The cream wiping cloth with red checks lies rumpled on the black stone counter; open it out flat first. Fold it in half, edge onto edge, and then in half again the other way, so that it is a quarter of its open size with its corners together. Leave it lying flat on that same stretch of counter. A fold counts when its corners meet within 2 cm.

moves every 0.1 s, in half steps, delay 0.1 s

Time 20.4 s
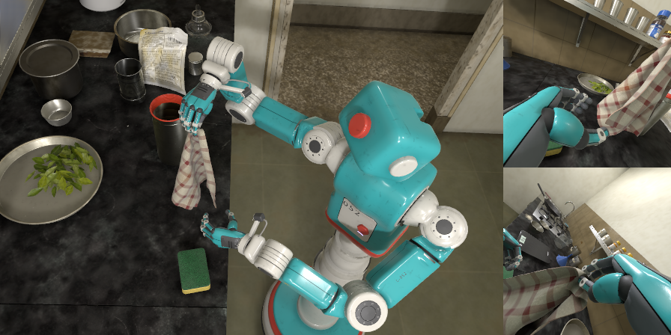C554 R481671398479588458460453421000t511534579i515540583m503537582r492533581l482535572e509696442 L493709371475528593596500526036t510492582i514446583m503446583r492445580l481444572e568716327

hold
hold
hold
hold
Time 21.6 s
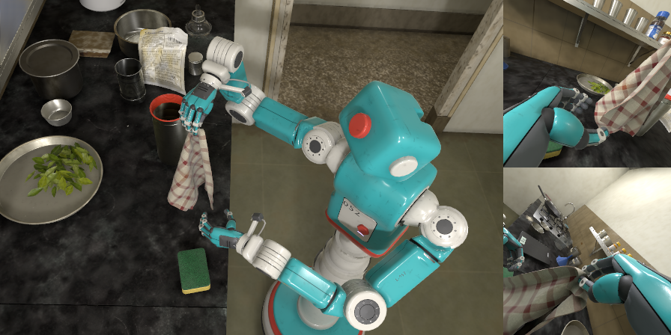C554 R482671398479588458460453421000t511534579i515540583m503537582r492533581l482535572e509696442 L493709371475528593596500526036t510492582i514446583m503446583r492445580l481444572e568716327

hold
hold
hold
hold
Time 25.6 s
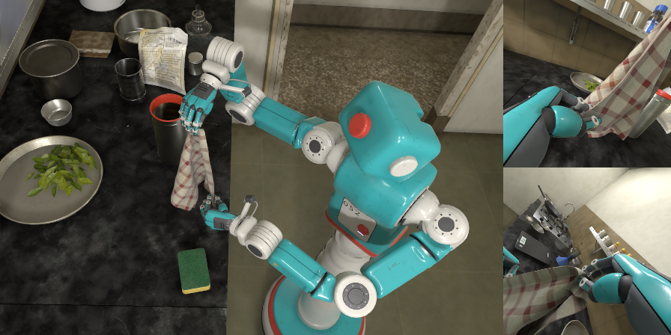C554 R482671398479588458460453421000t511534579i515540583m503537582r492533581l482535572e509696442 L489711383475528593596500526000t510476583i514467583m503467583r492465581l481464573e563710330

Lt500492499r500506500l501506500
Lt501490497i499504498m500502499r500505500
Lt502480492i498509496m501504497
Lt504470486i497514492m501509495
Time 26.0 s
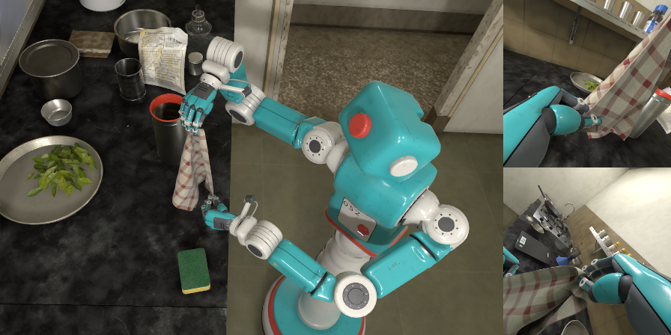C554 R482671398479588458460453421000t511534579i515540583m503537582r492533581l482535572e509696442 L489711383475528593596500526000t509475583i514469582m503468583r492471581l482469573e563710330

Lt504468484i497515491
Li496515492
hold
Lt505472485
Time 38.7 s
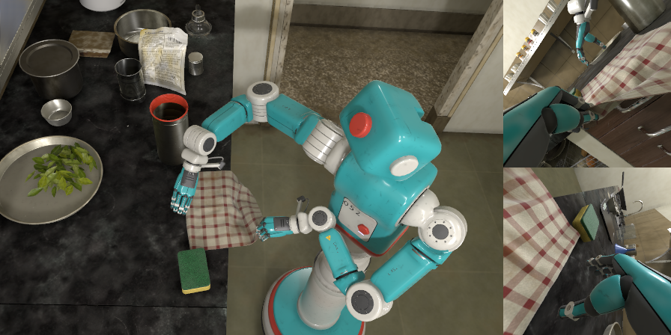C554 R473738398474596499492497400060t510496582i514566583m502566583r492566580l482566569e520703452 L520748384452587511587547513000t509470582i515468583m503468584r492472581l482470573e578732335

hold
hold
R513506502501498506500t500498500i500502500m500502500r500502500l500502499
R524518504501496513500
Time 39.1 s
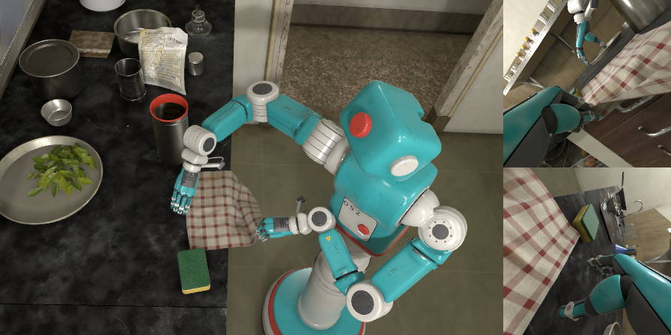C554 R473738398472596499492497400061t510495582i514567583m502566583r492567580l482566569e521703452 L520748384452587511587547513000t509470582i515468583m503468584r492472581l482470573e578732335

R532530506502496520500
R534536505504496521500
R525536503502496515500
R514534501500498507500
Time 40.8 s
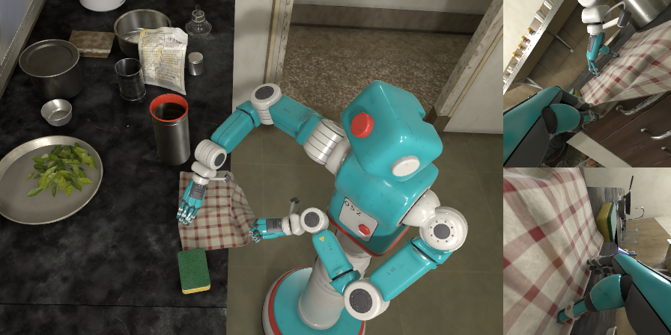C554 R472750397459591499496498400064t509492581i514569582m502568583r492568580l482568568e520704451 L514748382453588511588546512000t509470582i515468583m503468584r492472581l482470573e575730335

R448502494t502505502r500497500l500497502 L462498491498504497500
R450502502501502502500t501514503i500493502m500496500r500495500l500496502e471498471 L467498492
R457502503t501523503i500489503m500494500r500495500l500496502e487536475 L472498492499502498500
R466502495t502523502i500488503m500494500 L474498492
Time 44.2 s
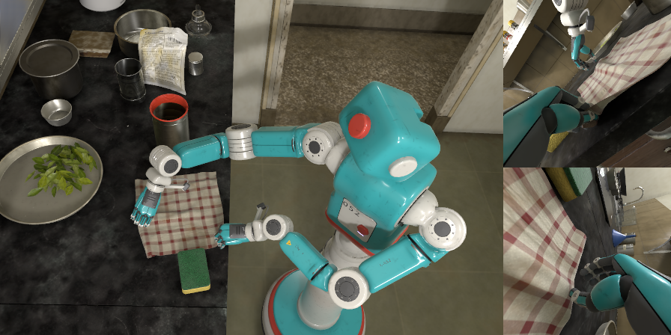C554 R450744387467594502486497401020t510516582i513546582m502546583r492546580l482547572e508716429 L495748378459590511591541507000t509470582i515468583m503468584r492472581l482470573e566723338

R513490518498516497500 L509498499t503484492i498510495m500505496r500497500l499498500
R517488525497526495500e514502524 L512498500t501503499i499494500m500489500r498486501l498486501
R520484530495532496500e518502529 L515498498t501505500i499495500m501497499r499492501l499492500
R522482533494534494500 L525496494t502517499i500485499m501486499r500485500l499483500
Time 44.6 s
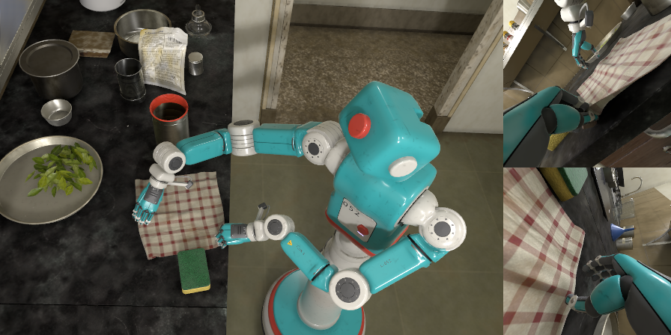C554 R452742391470595504472495404039t510507582i514556582m502555583r492555580l482557572e512716435 L497748378458590511591541507000t508470582i514465583m502463584r491464581l481465574e567723337

R524482532494536494500 L535494493t502513500i500489500m501493499r501495499l501497498
R522480533494536494500 L531484493t501517499i500485499m501485499r501490499l500486499
R522482533494536494500 L517470497t500513500i500488500m500487500r501489499l500488499
R522484533495536491500 L491458501498502501500i500492500m500490500r500489500
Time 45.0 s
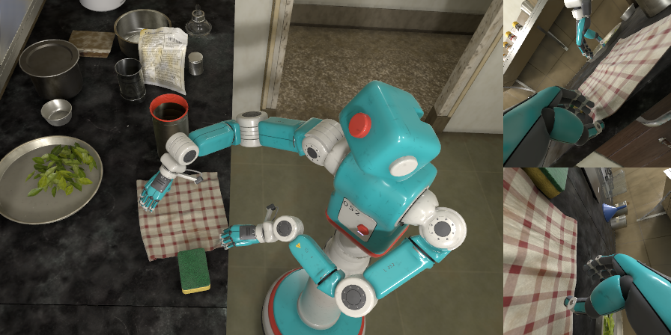C554 R456738398475597507448493415040t510506582i514556582m502556583r492556580l482557572e516716442 L502745377458590511591541507027t510487582i514450582m503451582r491454581l482453573e569723334

R522484533495536491500 L465452505495502503500r500492500l501494499
R522490533496536493500 L443462506492504507500m500499500l500497500
R523496535494536494500 L431476506491506508500l500498500
R523500535494536494500 L439488504491506508500
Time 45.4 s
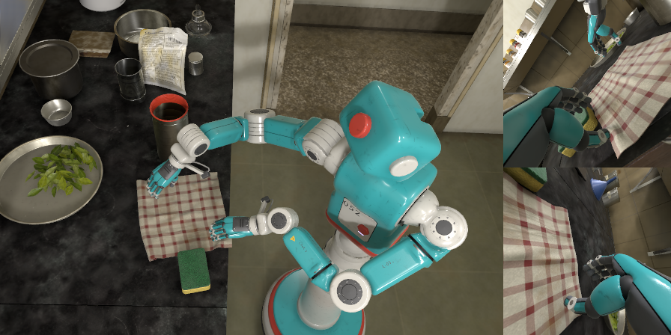C554 R460736405483598509427494432040t510506582i513556582m502556583r492556580l482557572e521718444 L493737378456589508590544503040t510494582i514444582m503444583r492444581l482443572e562717339

R523500535496536493500 L457492503492504507500
R522500533496536493500 L479494501
R522500533494534494500
R521500531494534494500
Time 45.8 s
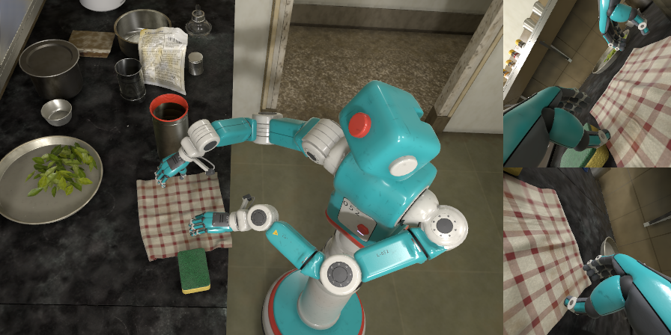C554 R465737412490599508411495454040t510506582i513556582m502556583r492556580l482557572e526722446 L484736378453588506588547499041t510495582i514444582m503444583r492444581l482443572e560714342

R520500530496532493500
R517500525497526495500
R511500519498518497500
R508500509499510498500
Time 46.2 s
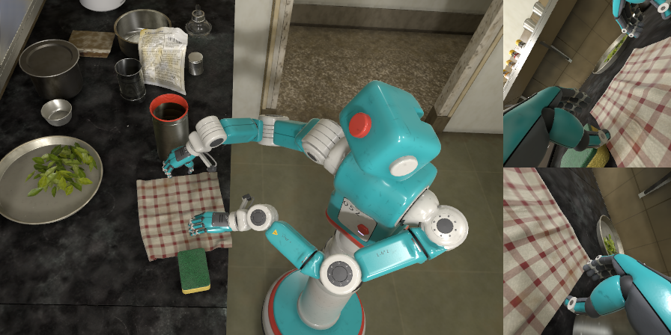C554 R468737418496600507403498474040t510506582i513556582m502556583r492556580l482557572e529724446 L484736378453588506588547499041t510495582i514444582m503444583r492444581l482443572e560714342

hold
hold
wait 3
R502496499
hold
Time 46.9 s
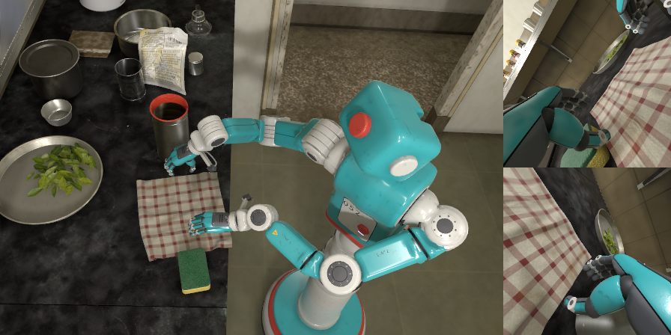C554 R469737419497600507403498477040t510506582i513556582m502556583r492556580l482557572e529724446 L484736378453588506588547499041t510495582i514444582m503444583r492444581l482443572e560715342

hold
hold
R498500489500492500500t500513500i500488500m500488500r500488500l500489500
R494502475500482500500
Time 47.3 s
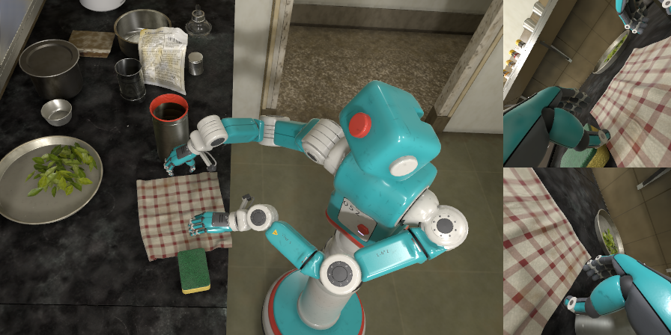C554 R468737418497600507403498475036t510508582i513554583m502554583r492554580l482555573e529724446 L485736378453588506588547499041t510495582i514444582m503444583r492444581l482443572e560715342

R492504463498474501500t500512500i500488500m500488500r500488500l500490499
R490504452498466501500t500503499i500498499m500499499l500494500
R488504446499462498500t501511497i500495499m500497499r500497500l500496500
R487506447499462498500t500500499i500499500m500499500
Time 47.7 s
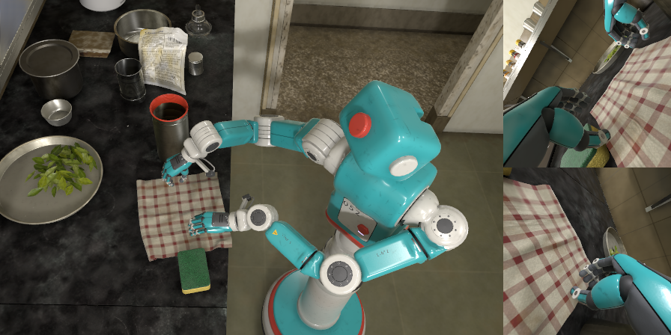C554 R465738408496600505412499453014t510520581i514543582m502544582r492542580l481544572e524721444 L484736378453588506588547499041t510495582i514444582m503444583r492444581l482443572e560715342

R487506447498462501500t500508498i500494499m500495499
R488504446498462501500t499497502i500499501m500498501
R488504446500462500500t500504500i500498500m500499500
R488506449500464500500t500497502i500501501
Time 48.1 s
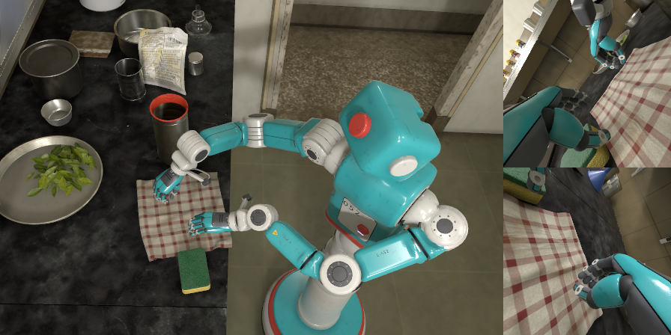C554 R462740397495600503428499431007t510523581i513540582m502541583r492542580l482543572e517718440 L484736378453588506588547499041t510495582i514444582m503444583r492444581l482443572e560715342

R489506451499466498500
R491510454497468499500
R496524470498478501500
R499538487500490500500
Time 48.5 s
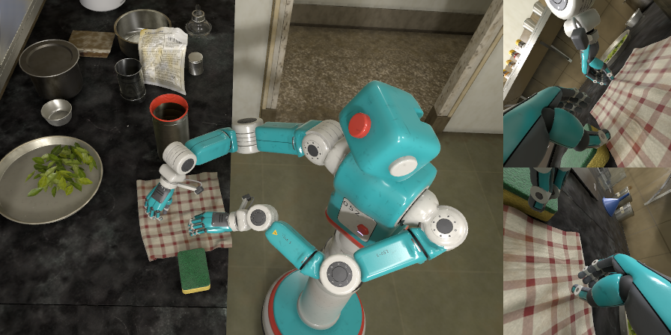C554 R459743388495600501445498417009t510521582i513540583m502541582r492542580l482543572e512717434 L484736378453588506588547499041t510495582i514444582m503444583r492444581l482443572e560715342

R503538498500496500500
R507528500
R519514505
R532502506
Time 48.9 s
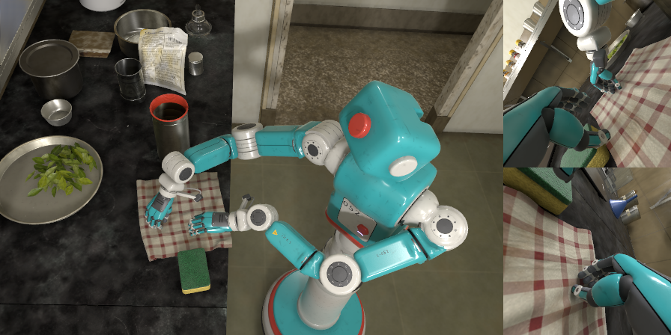C554 R460749387495600501446498416009t510522582i513540583m502541582r492542580l482543572e513720434 L484736378453588506588547499041t510495582i514444582m503444583r492444581l482443572e560715342

R538500509
R541500510t500498500
R539500511i501501500
R536496509t501494500i501504500m500503500r500503500l500503500
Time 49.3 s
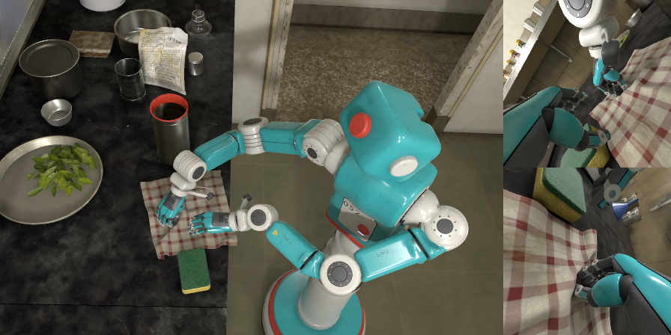C554 R467749389494600501446498416009t509522582i514541583m502541582r492542580l482543572e518720439 L484736378453588506588547499041t510495582i514444582m503444583r492444581l482443572e560715342

R524480504t501494500
R505462501t501498500i500501500m500501500r500500499l500501500
R476456491t500501500r500499500l500499500
R453460484t500503500i500498500
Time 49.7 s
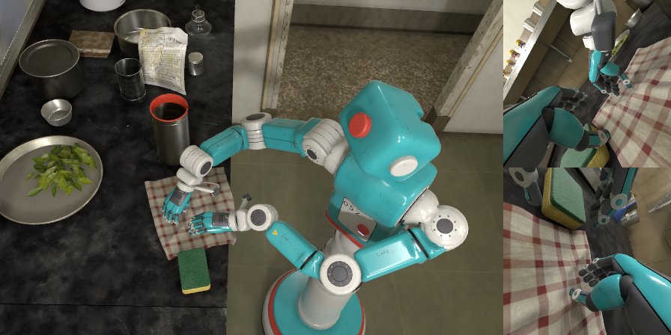C554 R468743389495600501446498416015t510518582i514543583m502543582r492543580l481544572e516718440 L485736378453588506588547499041t510495582i514444582m503444583r492444581l482443572e560715342

R451470485
R462480488i500499500
R481490493
hold
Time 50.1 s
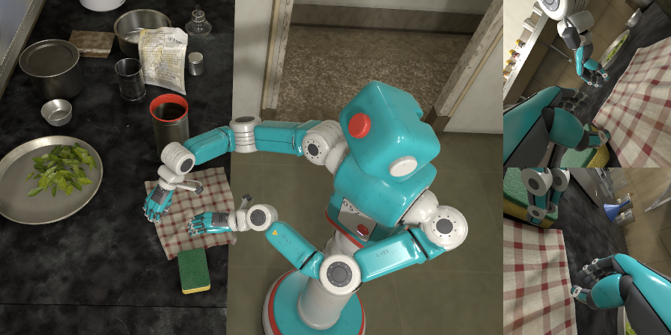C554 R459739386495600501446498416012t510520582i514542583m502542582r492543580l481544572e510715434 L484736378453588506588547499041t510495582i514444582m503444583r492444581l482443572e560715342

R504498502
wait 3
R504498500
hold
R505498501500502500500t499491500i500509500m500508500r500508500l500508500 L507498496
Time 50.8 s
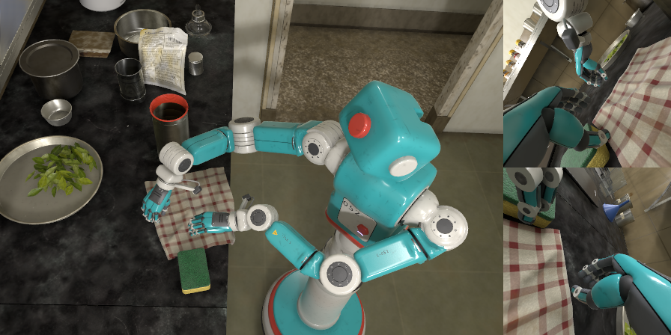C554 R459739386495600501446498416012t510520582i514542583m502542582r492543580l481544572e510715434 L484736378453588506588547499041t510495582i514444582m503444583r492444581l482443572e560715342

R508498505500510500500t499486500i500514500m500514500r500513500l500512500 L520492486500502500500e506494475
R511500507498518501500m500512500r500511500 L531486474500504500500
R513500511497526499500r500507500l501505500 L539482465500506500500
R516500511497532499500l501503500 L543482460500506500500
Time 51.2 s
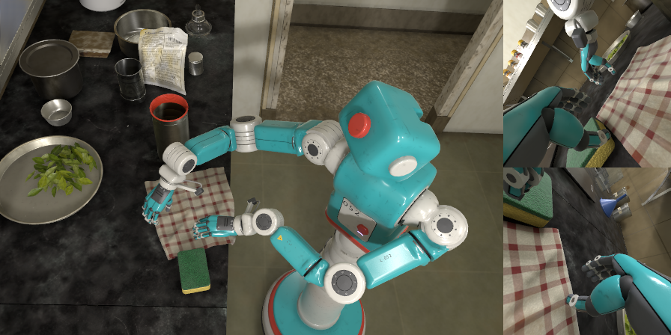C554 R460739388495600501437498423038t509507582i514555583m502555582r492555581l481555572e512715436 L489734373454588507588547497041t510495582i514444582m503444583r492444581l482443572e563714334

R517500513499536498500 L545480459501506502500e529484440
R517500513499536498500 L542480461500506500500
R517500513497536499500 L536484467500504500500
R518502515496536498500 L528488476500502500500
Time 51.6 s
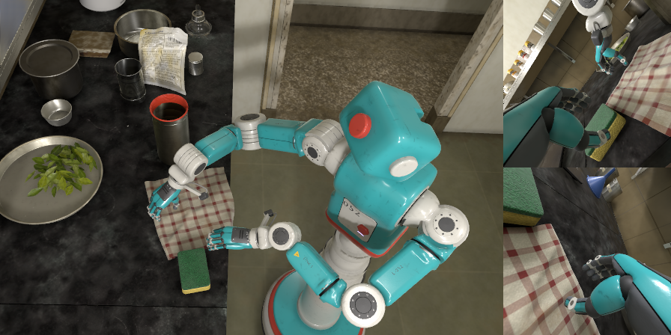C554 R463740390496600501419497442040t509506582i514555583m502556582r492556581l482557572e515717439 L498730365454588509588547493041t510495582i514444582m503444583r492444581l482443572e569711323

R518502515496534498500 L516494488500502500500
R517504513499532498500
R513512511499528498500
R511522507499520498500
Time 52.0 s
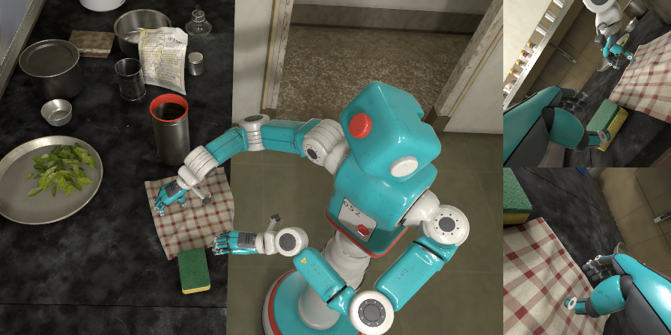C554 R466742393498600499407498463040t509506582i514555583m502556582r492556581l482557572e517719439 L499730363454588509588547493041t510495582i514444582m503444583r492444581l482443572e570711321

R508530505500510500500
R505534501
R503530501
R503520501
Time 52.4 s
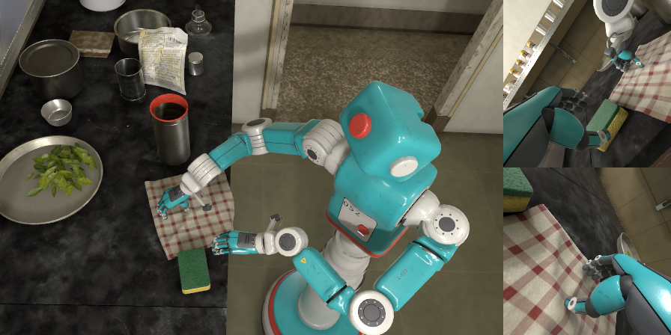C554 R466748393498600499406498467040t509506582i514555583m502556582r492556581l482557572e520722439 L499730363454588509588547493041t510495582i514444582m503444583r492444581l482443572e570711321

R503508501
hold
Rt501500500
hold
R503500501
R503502501
Rt501503500i500499500r500494500l500494500
R504504500t501513499i499494500m500497500
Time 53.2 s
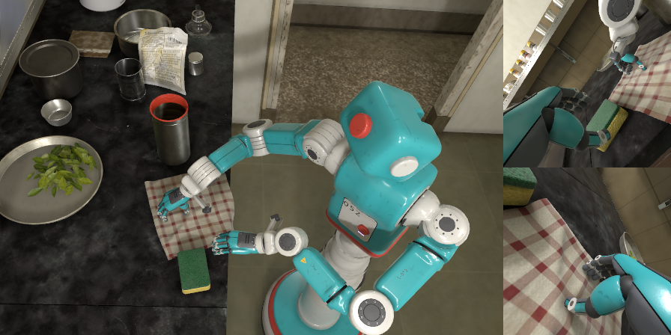C554 R466749393498600500406498467040t509506582i514555583m502556582r492556581l482557572e520723439 L499730363454588509588547493041t510495582i514444582m503444583r492444581l482443572e570711321

Rt502522496i499488499m500494499
Rt503527493i499486498m500492499r500497500l500498499
Rt502522493i500487497m500491499r500495500l500496500
Rt501509497i500491498r500493500l500494500
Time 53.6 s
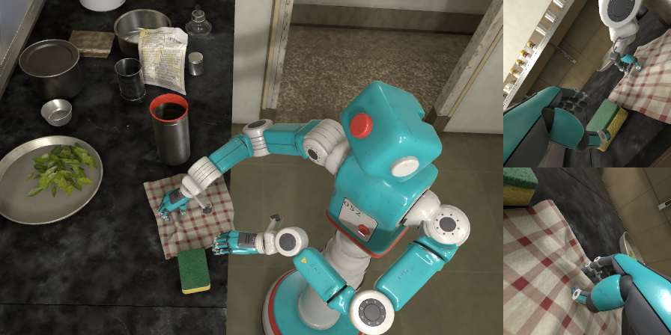C554 R466750393498600499406498467009t511528578i513544582m502549582r492550581l482550572e520723439 L499730363454588509588547493041t510495582i514444582m503444583r492444581l482443572e570711321

R504502502t500500501m500496500l500494500
Rt499494504i500500501m500499501r500498500l500498500
R504504502t498488506i500504502m500503502r500497500l500497500
Rt499496502i500500501m500501501l500497500
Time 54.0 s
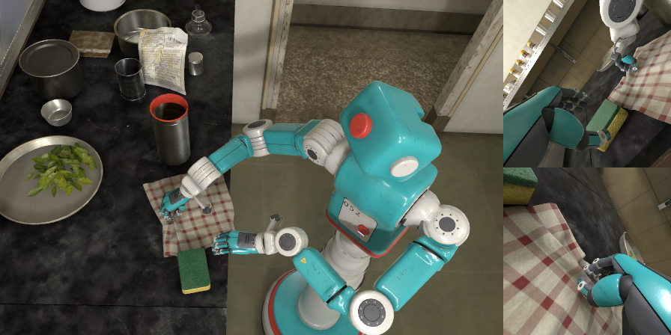C554 R466750393498600499406498467003t511529579i513541581m502544581r492544581l482545572e520723439 L499730363454588509588547493041t510495582i514444582m503444583r492444581l482443572e570711321

Rt500505498i500498500m500499500r500496500l500496500
R503506501t500504499i500498500
Rt501506498i500497499m500498500
Rt502511495i500494498m500497500
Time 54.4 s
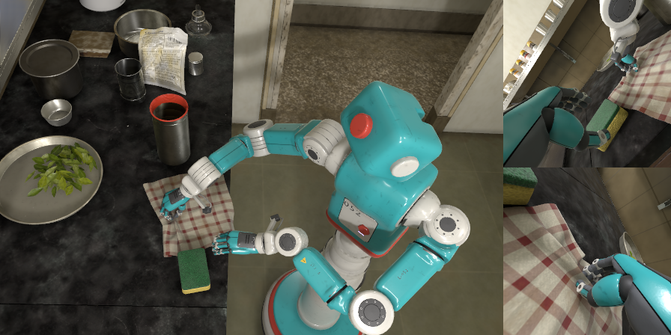C554 R466750393498600499406498467002t510529579i513539581m502543581r492540581l482541572e520723439 L499730363454588509588547493041t510495582i514444582m503444583r492444581l482443572e570711321

Rt502515492i500492497m500496499l500499500
Ri500491497m500496499r500499500
Rl500499500
Rr500499500l500499500
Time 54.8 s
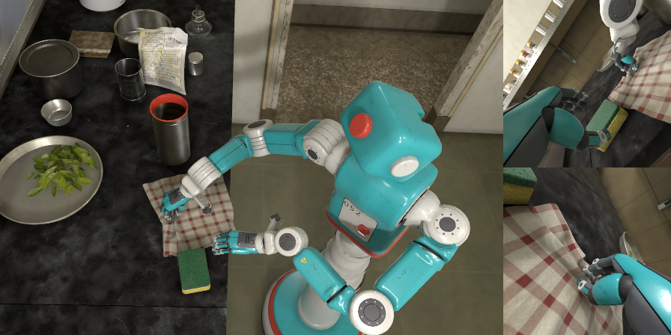C554 R466750393498600499406498467000t510532579i514540581m502539581r492538581l482539572e520723439 L499730363454588509588547493041t510495582i514444582m503444583r492444581l482443572e570711321

Rt502513493i499490497m500498500r500499500
Rl500499500
Rr500499500
Rt503514492i500489496m501497499r500498500l500499500
Rl500499500
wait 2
R503488501499500505500
R503474501497500514500
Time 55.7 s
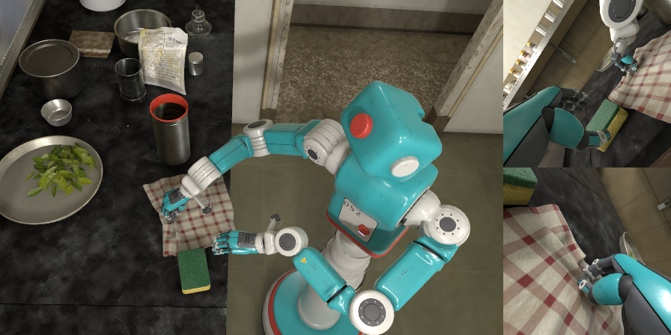C554 R466749393496600499406496467000t510532579i513540582m503539581r492536581l482538572e520723439 L499730363454588509588547493041t510495582i514444582m503444583r492444581l482443572e570711321

R501464502493500519500
R502458499492500521500i500488496
R502456499492500521500 L504498500
R500458500494500520500
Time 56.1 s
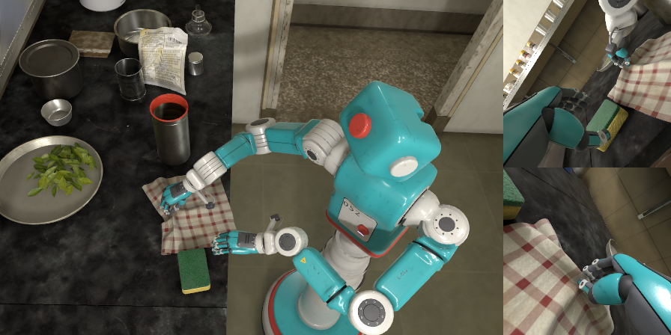C554 R465741393482598494407481467000t510532579i514539582m503539581r492536581l482538572e522723441 L499729363454588509588547493041t510495582i514444582m503444583r492444581l482443572e570711321

R498462501494500518500t503515492m500497499l500499500
R500468500493500516500
R502480499
Ri499488495m500496498r500499500l500499500
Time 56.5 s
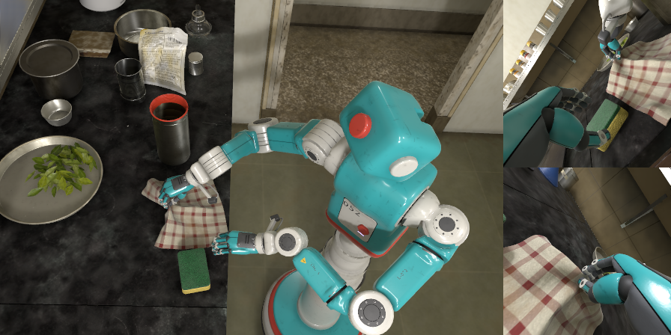C554 R464735392472595490410470469000t510533579i514540582m503539581r492536581l482537572e523723442 L499729363454588509588547493041t510495582i514444582m503444583r492444581l482443572e570711321

R503496501501500502500t503515491i499487495
hold
hold
Rm500495499
R500498500
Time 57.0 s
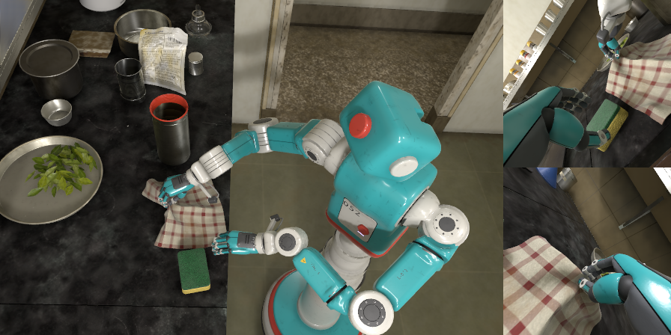C554 R464735393471595490410470468000t510533579i514539583m503539581r492535581l482536572e523723442 L499729363454588509588547493041t510495582i514444582m503444583r492444581l482443572e570711321

R482490494499502503500
R463482489498506504500m500495498r500499500l500499500
R450474486498508504500
R452474487499508505500
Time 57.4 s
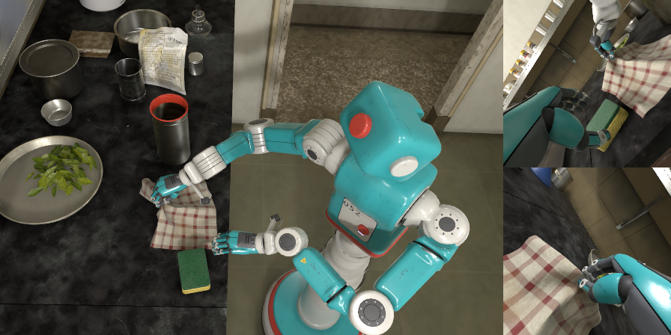C554 R457732391469595490410468472000t510533579i514539583m503538582r492535581l482536572e518721438 L499730363454588509588547493041t510495582i514444582m503444583r492444581l482443572e570711321

R486486497
R527500507
R550508514
R556512515
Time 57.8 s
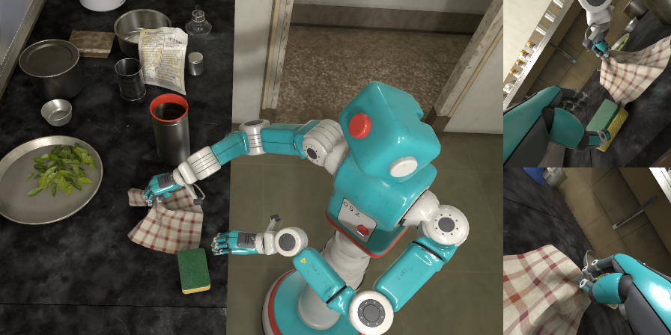C554 R459731391467594491410466474000t510533579i514539583m502538582r492535581l482535572e519722439 L499729363454588509588547493041t510495582i514444582m503444583r492444581l482443572e570711321

R553520515501500497500
R550528514501500495500
R548532513501500495500
R546532514501500495500
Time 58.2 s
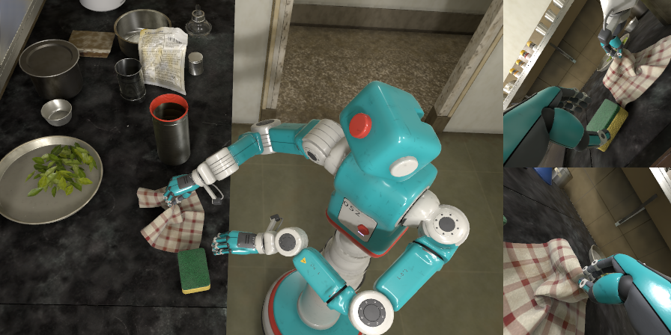C554 R469736394470595491409469473000t510533579i514539583m502538582r492534581l482535572e528726443 L499730363454588509588547493041t510495582i514444582m503444583r492444581l482443572e570711321

R545534513502500492500
R542536512504500491500
R537532511504500491500
R528528508504500491500e515500510
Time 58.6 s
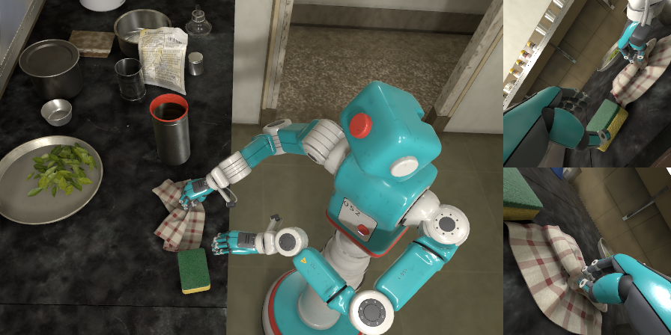C554 R478744396476597493407475473000t510533579i514539583m502538582r492535581l482535572e535729445 L499730363454588509588547493041t510495582i514444582m503444583r492444581l482443572e570711321

R516520504504500491500
R505514501504500491500
R495510499502502492500
R481506495502502492500
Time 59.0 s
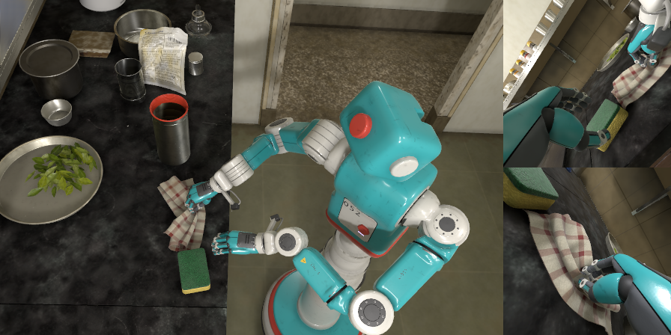C554 R479748397482598495405482473000t510533579i514539583m502538582r492535581l482535572e535728445 L499729363454588509588547493041t510495582i514444582m503444583r492444581l482443572e570711321

R465502493502504492500
R453500491502504492500
R444500489502506492500
R444500489500506493500
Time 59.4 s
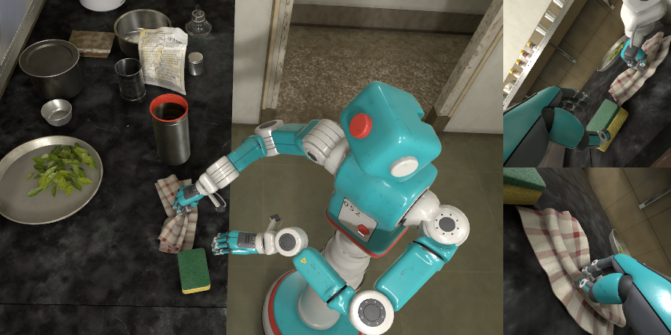C554 R469749395489599497404489476000t510533579i514539583m502538582r492534581l482535572e525726441 L499730363454588509588547493041t510495582i514444582m503444583r492444581l482443572e570711321

R445500491501506495500
R447500490503506493500
R451498492503504493500
R460500492501504495500
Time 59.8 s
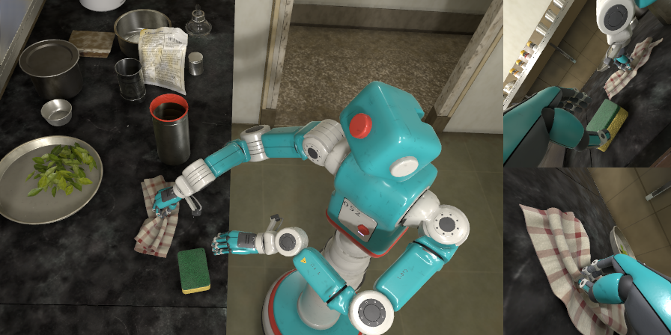C554 R458749393494600499402494479000t510533579i514539583m502538582r492534581l482535572e517724434 L499730363454588509588547493041t510495582i514444582m503444583r492444581l482443572e570711321

R476500496
hold
hold
hold
hold
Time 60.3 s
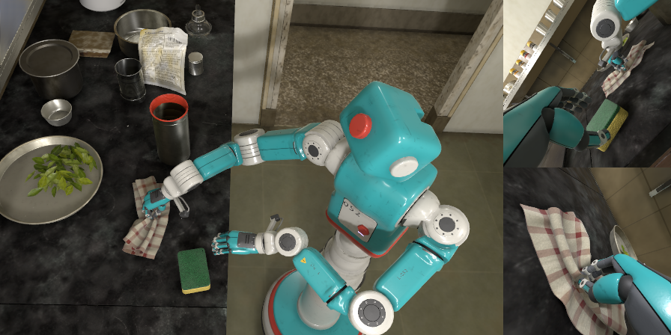C554 R454749392495600499402495481000t510533579i514539583m502538582r492534581l482535572e514723431 L499730363454588509588547493041t510495582i514444582m503444583r492444581l482443572e570711321

R523500512499496498500
R543500521501492497500
R556498527501488497500
R563498527501486497500
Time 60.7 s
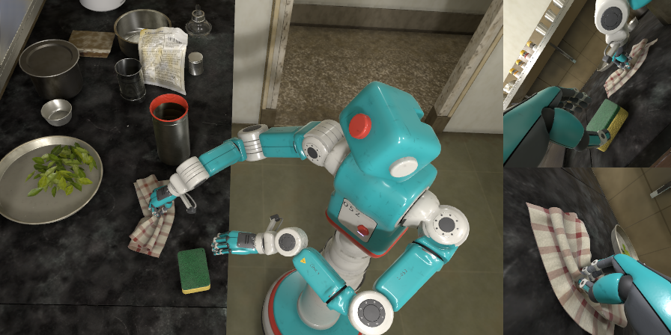C554 R461749396496600499403496476000t510533579i514539583m502538582r492534581l482535572e519723437 L499730363454588509588547493041t510495582i514444582m503444583r492444581l482443572e570711321

R566500521501486497500
R568500512502488499500
R569498510501488497500
R568498508501486497500
